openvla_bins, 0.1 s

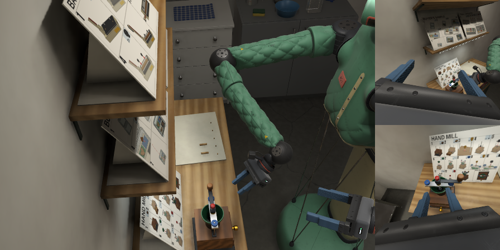R 196 238 1409, -71 64 29, -33 -67 67, 40. L 326 198 916, -86 -19 47, 51 -35 79, 110. Base. Camera 1495, -5 -70 -72

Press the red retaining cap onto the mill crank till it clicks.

done
